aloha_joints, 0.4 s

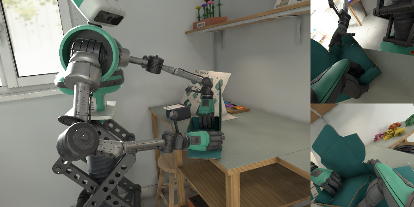R joints -10 40 -27 109 124 5 -19, 439 -103 48, 37 87 -32, 92 -39 3, 96, tips 15 -30 111, 21 127 109, 4 126 111, -13 122 111, -29 121 89. L joints 77 26 -97 64 112 -66 -86, 502 82 23, 6 13 -99, 42 90 14, 15, tips 17 -29 124, 24 -60 124, 3 -58 123, -13 -59 121, -28 -59 109. Torso joints 288. Base. Camera 180 -1002 422, 7 97 -23, 99 -9 -9
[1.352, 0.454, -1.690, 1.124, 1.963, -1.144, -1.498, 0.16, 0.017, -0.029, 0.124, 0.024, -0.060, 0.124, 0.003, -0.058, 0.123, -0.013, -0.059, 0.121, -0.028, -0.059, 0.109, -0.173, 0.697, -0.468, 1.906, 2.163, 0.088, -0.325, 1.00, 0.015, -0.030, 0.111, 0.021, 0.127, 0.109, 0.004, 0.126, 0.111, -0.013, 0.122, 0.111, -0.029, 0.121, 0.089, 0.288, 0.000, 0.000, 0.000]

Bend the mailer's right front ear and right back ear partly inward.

[1.352, 0.454, -1.690, 1.127, 1.962, -1.141, -1.494, 0.06, 0.016, -0.041, 0.122, 0.021, -0.058, 0.124, 0.004, -0.059, 0.124, -0.013, -0.057, 0.121, -0.028, -0.059, 0.109, -0.177, 0.706, -0.462, 1.909, 2.164, 0.077, -0.321, 1.00, 0.016, -0.029, 0.111, 0.023, 0.122, 0.112, 0.004, 0.126, 0.112, -0.013, 0.123, 0.111, -0.030, 0.121, 0.089, 0.288, 0.000, 0.000, -0.001]
